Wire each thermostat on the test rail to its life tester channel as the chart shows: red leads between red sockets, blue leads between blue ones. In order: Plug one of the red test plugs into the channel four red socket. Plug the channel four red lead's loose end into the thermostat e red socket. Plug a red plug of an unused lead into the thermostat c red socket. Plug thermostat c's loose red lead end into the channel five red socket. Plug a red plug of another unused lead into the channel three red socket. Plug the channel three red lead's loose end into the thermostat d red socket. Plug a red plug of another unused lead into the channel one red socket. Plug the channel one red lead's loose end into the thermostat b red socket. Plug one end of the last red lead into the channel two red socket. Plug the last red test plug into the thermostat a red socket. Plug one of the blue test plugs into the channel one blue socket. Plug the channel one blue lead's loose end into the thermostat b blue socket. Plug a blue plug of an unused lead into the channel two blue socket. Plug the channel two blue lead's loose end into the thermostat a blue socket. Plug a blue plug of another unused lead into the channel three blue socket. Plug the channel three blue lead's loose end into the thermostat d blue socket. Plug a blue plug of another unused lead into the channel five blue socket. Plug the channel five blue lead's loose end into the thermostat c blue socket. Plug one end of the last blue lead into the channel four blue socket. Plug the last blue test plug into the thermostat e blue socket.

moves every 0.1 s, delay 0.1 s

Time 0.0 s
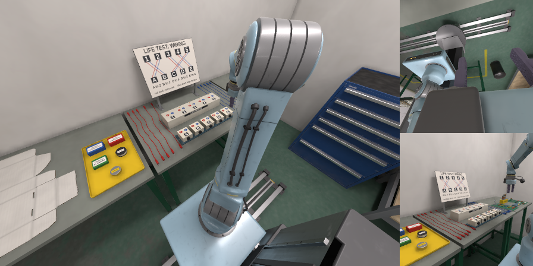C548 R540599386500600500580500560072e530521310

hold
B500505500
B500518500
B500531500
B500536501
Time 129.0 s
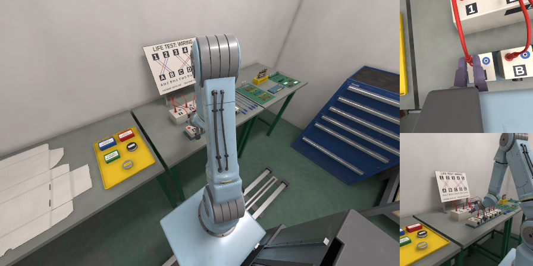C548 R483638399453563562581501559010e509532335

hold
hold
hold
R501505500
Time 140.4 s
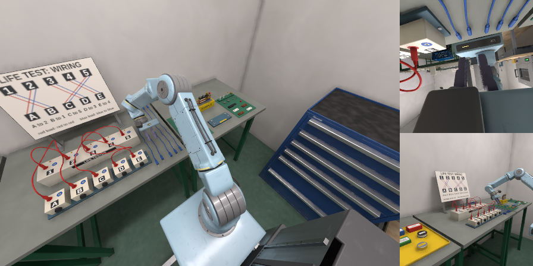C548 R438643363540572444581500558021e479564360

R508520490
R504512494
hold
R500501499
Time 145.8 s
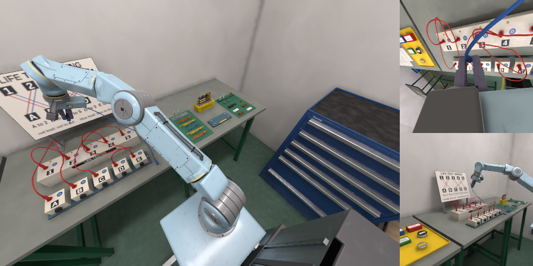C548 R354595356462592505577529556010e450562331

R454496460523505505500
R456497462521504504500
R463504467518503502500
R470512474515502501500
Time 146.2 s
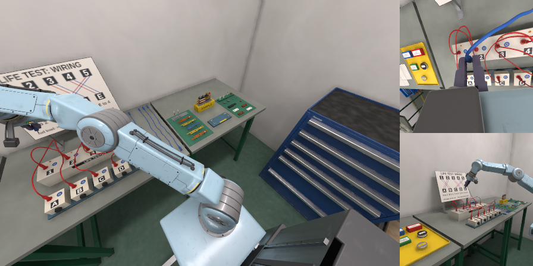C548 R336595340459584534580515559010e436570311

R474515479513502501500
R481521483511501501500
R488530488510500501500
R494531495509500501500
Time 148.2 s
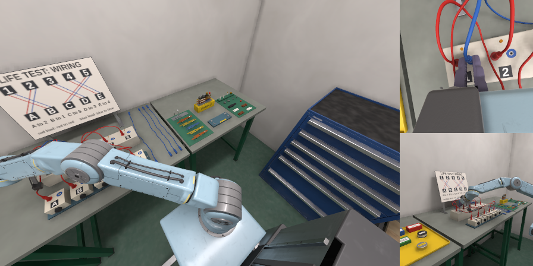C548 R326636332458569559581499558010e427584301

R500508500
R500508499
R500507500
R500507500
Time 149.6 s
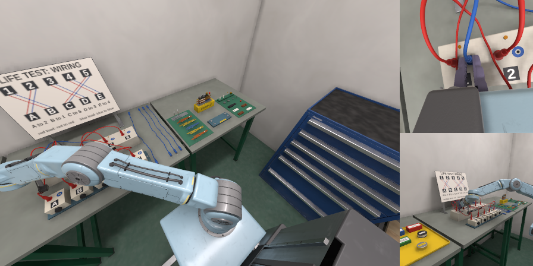C548 R325642332458568560581499558010e425586300

R500503500
R500499500
hold
hold
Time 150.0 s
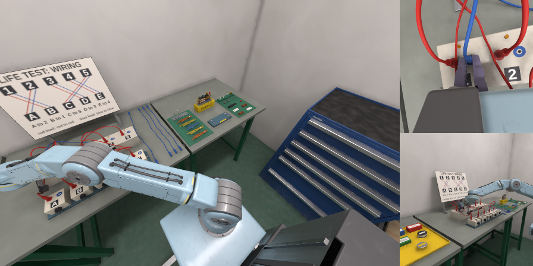C548 R326641332458569559581499558010e426586301

hold
hold
R500498500
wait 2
R500498499500500500510
hold
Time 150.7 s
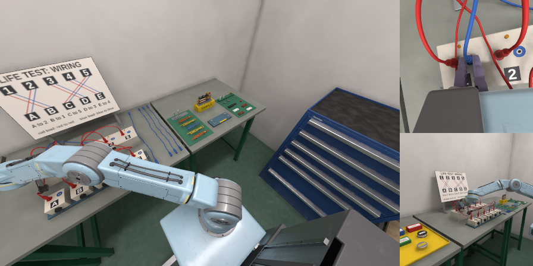C548 R326641332459569559581499558013e426586301

hold
R500501500
R501496498
R503488494
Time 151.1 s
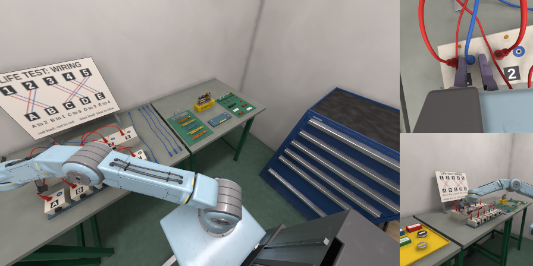C548 R326640332459569559581499558021e426585300

R505477490
R506466490
R506457494
R506449498500499499500
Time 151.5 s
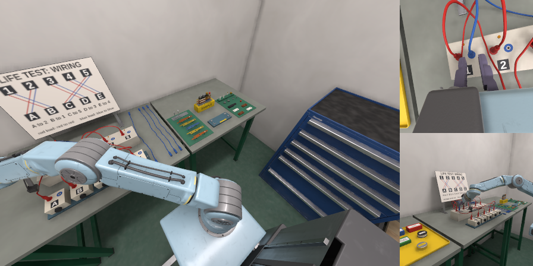C548 R328626328459569559581499558021e429576298

R506449502502497496500
R507458505505494490500
R510468509507490483500
R516475513508487478500
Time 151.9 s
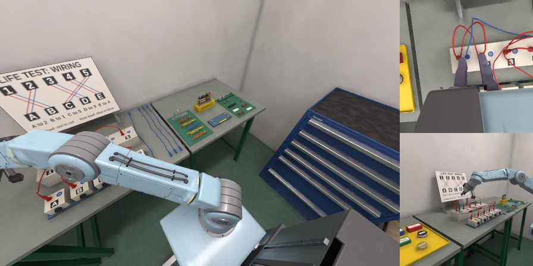C548 R332607330463571560574484565021e432571298

R520481518509485476500
R520489519509484476500
R520494519508484475500
R520498518507485475500e503498510
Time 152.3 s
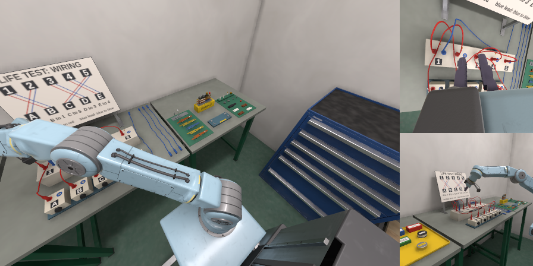C548 R340601338476575562545452575021e434569300

R519500518506484475500
R519501517504484475500
R519502516503484474500
R518502516503483474500
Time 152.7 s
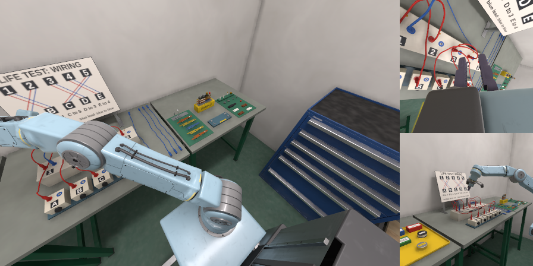C548 R349602345490577563504437578021e435568304

R518503516502483474500
R518503516500483475500
R519504517499483474500
R519505517499484475500
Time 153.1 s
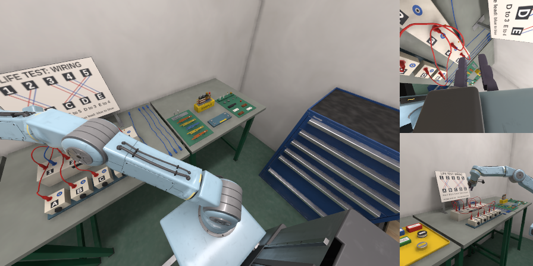C548 R357603352504578563460444572021e435568307

R519506516498483475500
R521506518496483474500
R522506519495484475500
R524508521495484475500
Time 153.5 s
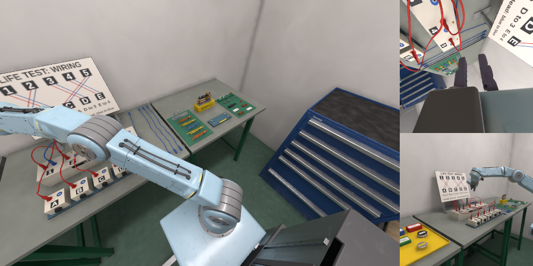C548 R366606360518577562426469559021e437568311

R525509521495485478500
R525510522494487481500
R522509520496491487500
R519508518498496493500
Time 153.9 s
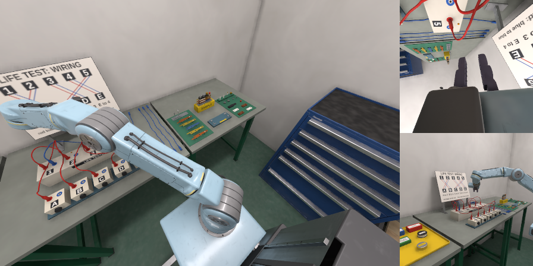C548 R377610370528575560411497545021e441565316

R513504512
hold
hold
hold
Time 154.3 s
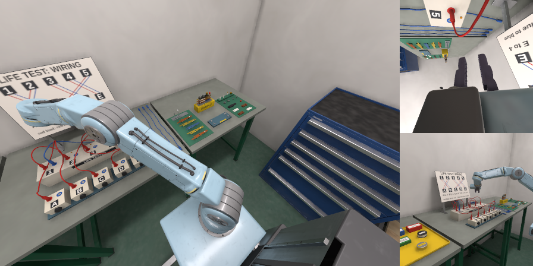C548 R380611373528575560410499544021e443563318

hold
hold
R500501500
hold
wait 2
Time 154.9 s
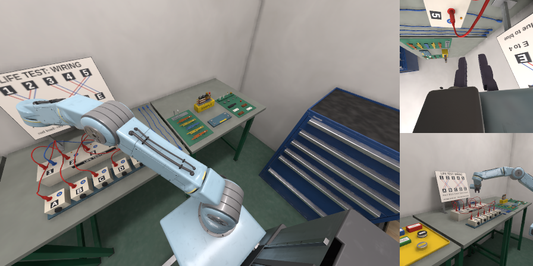C548 R380611373528575560410499544021e443563318

hold
R501500501e502499504 B500501500
R502500501 B500502500
R502500502 B500503500
R502500502 B500503500
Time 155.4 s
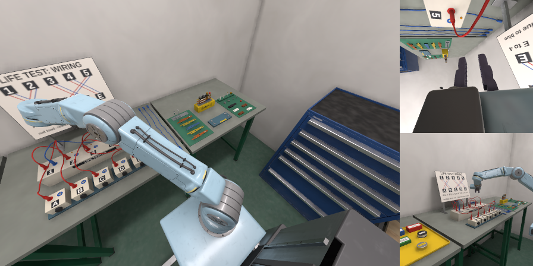C548 R381612373528575560410499544021e443563319

R503500503 B500504500
R504500503 B500505500
R504500503 B500506500
R506500504 B500506500
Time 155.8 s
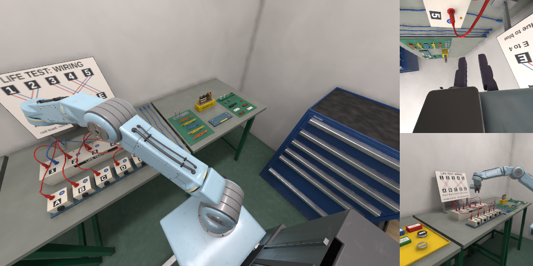C548 R382612375528575560410499544021e445562320

R506500504 B500507500
R507500505 B500508500
R507500505 B500508500
R508500506 B500509500
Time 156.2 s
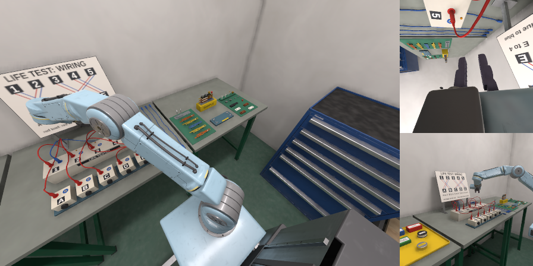C548 R385612377528575560410499544021e447559321

R508500506 B500510500
R508500506 B500511500
R509500507 B500511500
R510500507 B500511500
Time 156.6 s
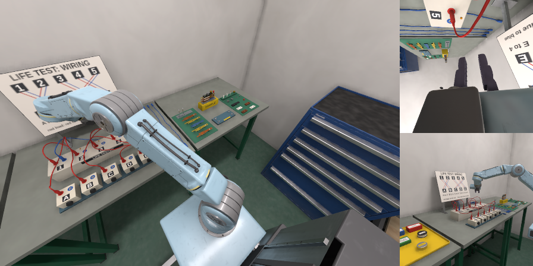C548 R389612380528575560410499544021e450557322

R510500507 B500512500
R511500508 B500513500
R511500508 B500514500
R511500508 B501514500
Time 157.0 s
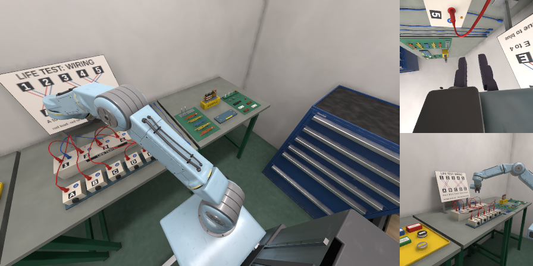C548 R394612383528574560410499544021e453554324

R512499509 B501514500
R511500509 B499515500
R513500508 B499515500
R513500509 B501516500
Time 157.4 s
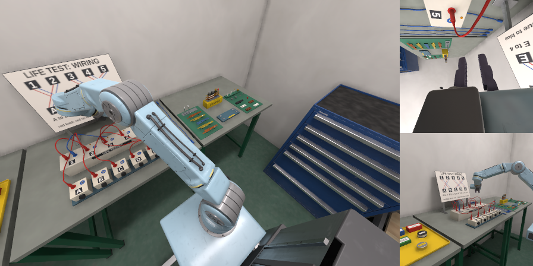C548 R399612387528574560410499544021e457552326

R513500511 B501516500
R513500510 B500516500
R513500509 B500516500
R514500511 B500517500
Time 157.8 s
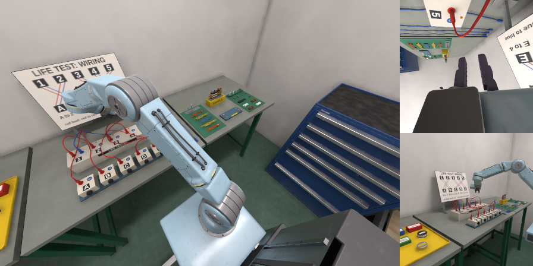C548 R405612391528575560410499544021e460549327

R514500510e511495507 B500517500
R514499510 B500517500
R514500511 B500517500
R514500510 B500517500
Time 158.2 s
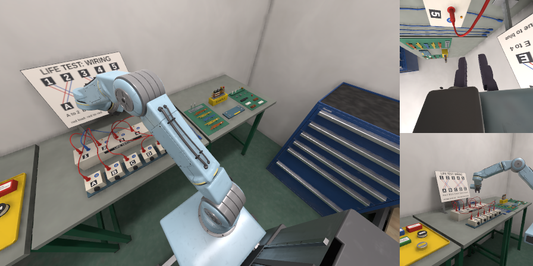C548 R411612396528574560410499544021e465547330

R514500510 B500517500
R515500511 B500518500
R514500510 B500517500
R514500510 B500517500
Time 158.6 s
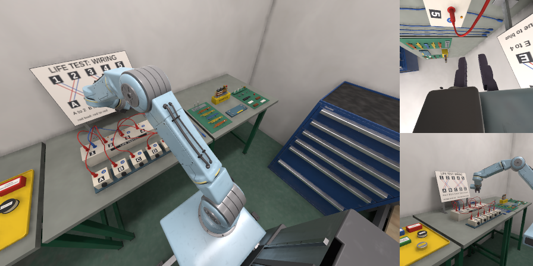C548 R418612401529574560410499544021e469545332

R514500511 B500517500
R514500510 B500517500
R513500509 B500516500
R514500510 B500516500
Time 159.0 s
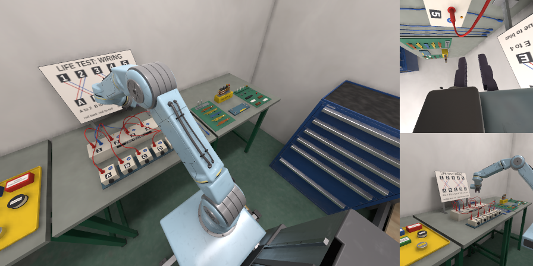C548 R424612405528574560410499544021e472544333

R513500510 B500516500
R512500509 B500516500
R513500510 B500516500
R512500509 B500515500
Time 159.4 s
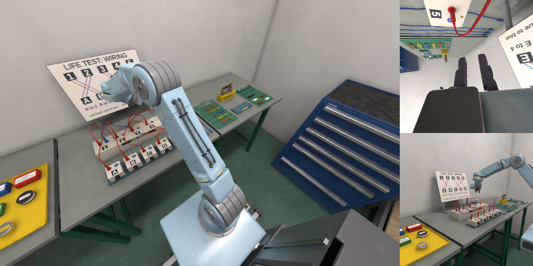C548 R429612409528574560410499544021e475543334

R512500509 B500514500
R512499509 B500514500
R511500509 B500514500
R511500508 B500514500
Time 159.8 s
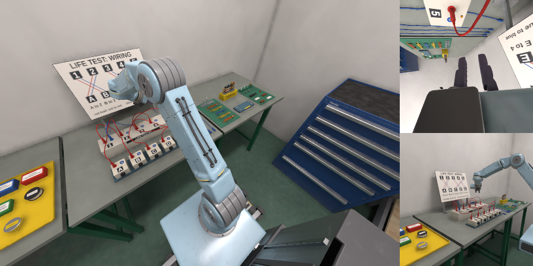C548 R434612413529574560410499544021e478542336

R510500507 B500513499
R510500507 B500512499
R509500507 B500511500
R510500507 B500510501
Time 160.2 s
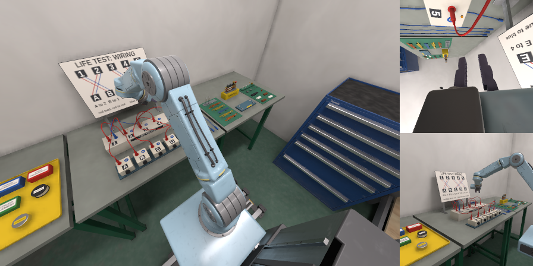C548 R439612417529574560410499544021e481542337

R508500506 B500510500
R507500505 B500510500
R507500505 B500509500
R507500505e507500504 B500508500
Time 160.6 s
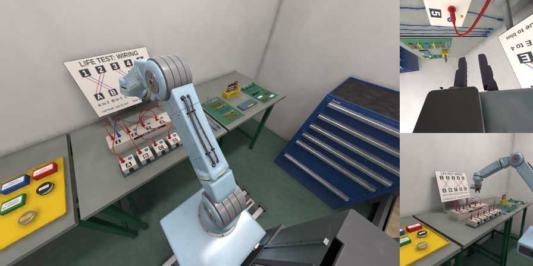C548 R442612419529574560410499544021e482541338

R506500505 B500507500
R506500504 B500507500
R504500503 B500506500
R504500503 B500505500
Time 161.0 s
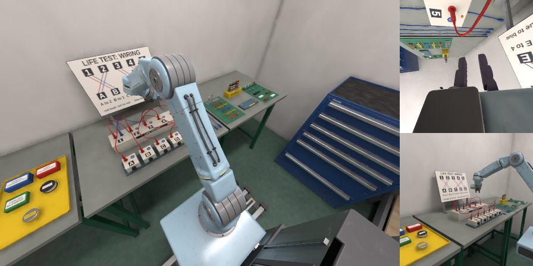C548 R445612421529574560410499544021e484541339

R504500503 B500504500
R503499502 B500504500
R502500502 B500503500
R502500502 B500502500
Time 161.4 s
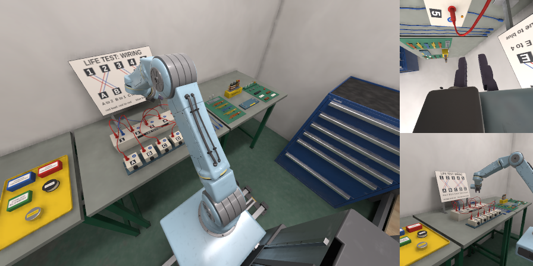C548 R446612422529574560410499544021e485541339

hold
hold
R500500500
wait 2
R493510505499505501500
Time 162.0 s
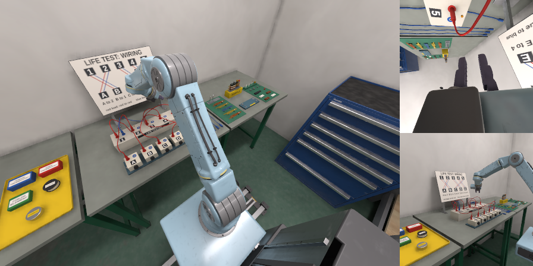C548 R446612422529574560410499544021e485541339

R486519510498511502500
R482527513497518502500
R483526511497523503500
R484526510497525503500
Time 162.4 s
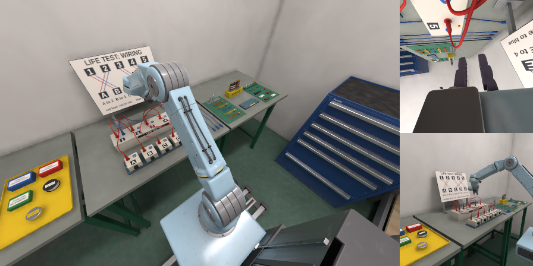C548 R441620426538577551421498562021e474554348

R485527510498527502500
R487526508499525500500
R491524506499521499500
R493526504500519499500
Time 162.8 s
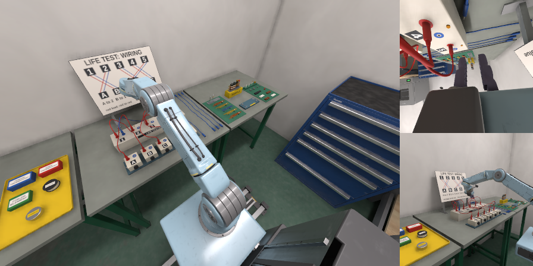C548 R434631430552580531450499587021e461578356

R494531504500515499500
R496532503500511499500
R499528503
R499521502
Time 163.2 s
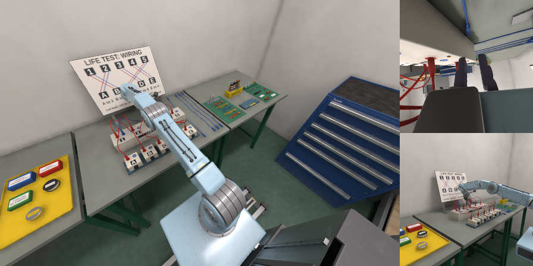C548 R432645432558579519470499595021e455598360

R499510501
hold
hold
hold
